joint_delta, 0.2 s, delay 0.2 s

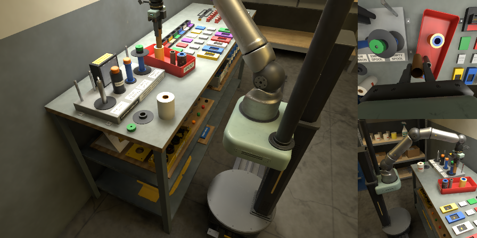R joints 20 40 -2 63 2 77 -24, 632 -225 1083, 0 1 -100, 5 -100 -1, 29. Torso joints 536. Base. Camera 24 815 1546, 32 -67 -67, -91 -42 -1

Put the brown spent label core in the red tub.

R534559481529514411528497 B500500500
